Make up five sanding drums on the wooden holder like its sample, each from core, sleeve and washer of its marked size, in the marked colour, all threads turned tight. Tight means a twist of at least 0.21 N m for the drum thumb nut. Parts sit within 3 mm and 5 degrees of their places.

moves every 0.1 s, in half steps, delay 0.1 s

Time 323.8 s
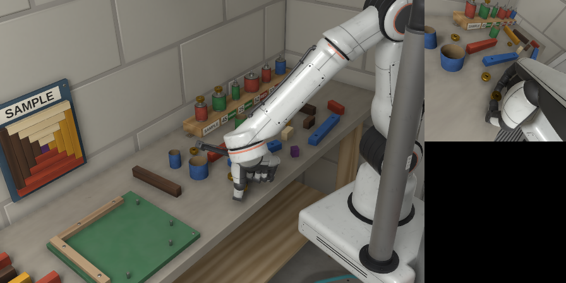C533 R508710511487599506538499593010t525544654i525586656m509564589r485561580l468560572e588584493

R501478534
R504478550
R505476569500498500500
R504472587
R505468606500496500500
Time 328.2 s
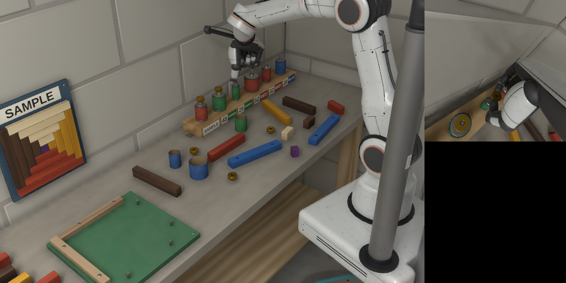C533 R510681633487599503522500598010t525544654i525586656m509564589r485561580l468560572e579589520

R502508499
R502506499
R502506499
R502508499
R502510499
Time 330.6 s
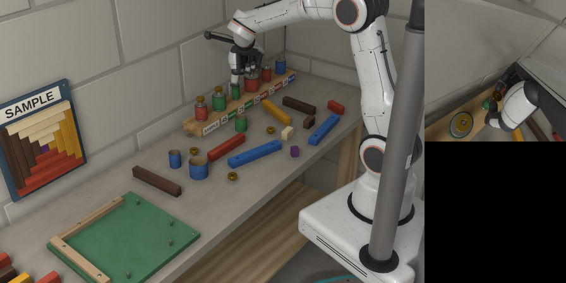C533 R510685633487599503522500598016t525541654i524593656m509562604r486557593l469557583e578589522

R536498492l501499501
R538498503
R521498528
R497500529
R484500504
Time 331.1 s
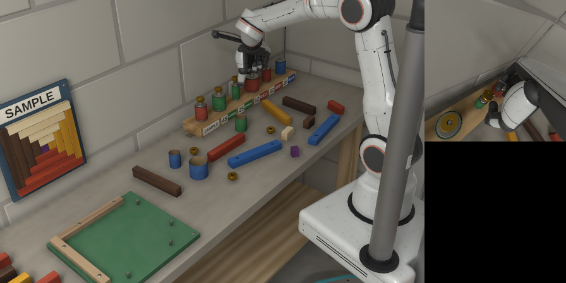C533 R516685635486599503522500598016t524540654i524593656m509562605r486557593l470555585e580588521

R473496492
R462498498
R462498512t506504500
R471498525t507507500
R478498516t506510499
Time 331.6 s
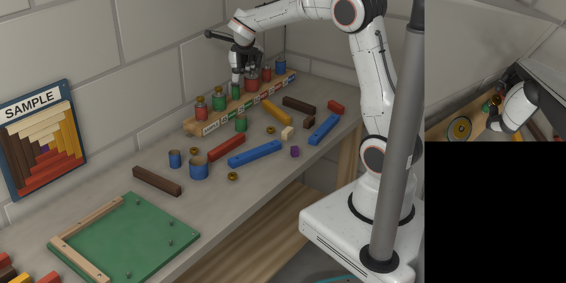C533 R509685636486599503522500598022t522534656i524593656m509562605r486557593l470555585e577590524

R478498483
R481498454t501506498
R495496441t498499499
R511498459t497497500
R520498491
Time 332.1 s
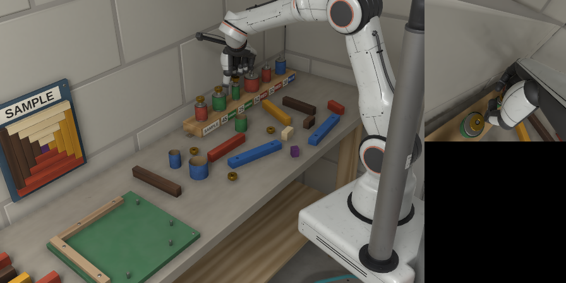C533 R504685630487599503522500598012t527544654i524593656m509562605r486557593l470555585e576590522

R531502507
R546500500t499499500
R544500486i499496499
R531500472
R522500484i500492498
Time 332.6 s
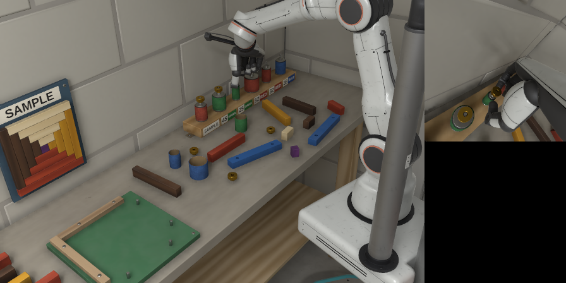C533 R511685629487599503521500598019t524540654i524598658m509562606r486557593l470555585e580588518

R524500516i501491497
R521500545
R509500557i500499500
R494498537i499502501
R483498507
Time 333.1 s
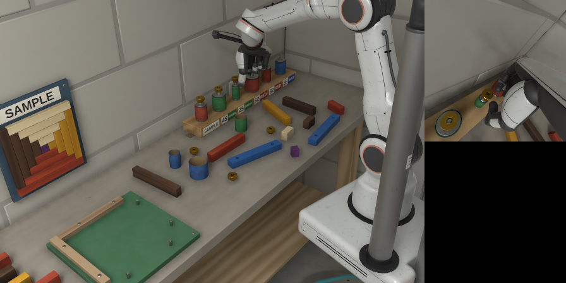C533 R516686635486599502522501598015t524540654i525590655m509562605r486557593l470555585e580588521

R473496492i500502500
R462498498t505502500i500501500
R462498512t506504500
R471498525t507507499
R479498513t505510498
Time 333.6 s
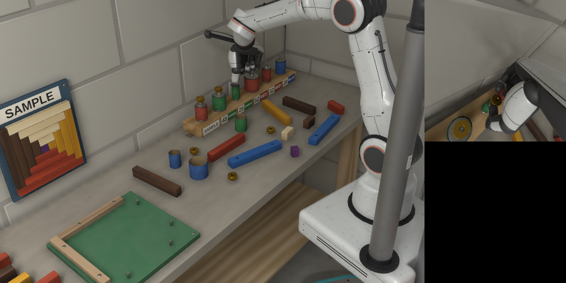C533 R509686636486599503522500598022t523534656i525593656m509562606r486557593l470555585e577590524

R479498481t502509497
R483498453
R496496443t498499500
R509498459t497497501
R520498491
